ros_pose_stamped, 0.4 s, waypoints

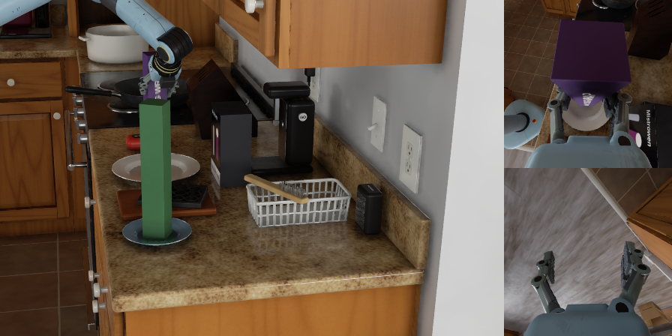R 516 -241 861, 0 0 -100, 0 100 0, 104. L 278 677 1143, -62 45 -64, 59 81 0, 48. Camera 1584 -949 1676, -50 80 -34, 85 53 2
right_pose: {position: {x: 0.5157, y: -0.2412, z: 0.8614}, orientation: {x: 0.000, y: -1.000, z: 0.000, w: 0.001}}
right_gripper: {position: 0.1040}
left_pose: {position: {x: 0.2776, y: 0.6774, z: 1.1431}, orientation: {x: -0.282, y: -0.860, z: -0.131, w: 0.405}}
left_gripper: {position: 0.0482}

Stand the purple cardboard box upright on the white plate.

right_pose: {position: {x: 0.5156, y: -0.2411, z: 0.8617}, orientation: {x: 0.000, y: -1.000, z: 0.000, w: 0.000}}
left_pose: {position: {x: 0.2779, y: 0.6769, z: 1.1265}, orientation: {x: -0.283, y: -0.860, z: -0.131, w: 0.404}}
left_gripper: {position: 0.0387}
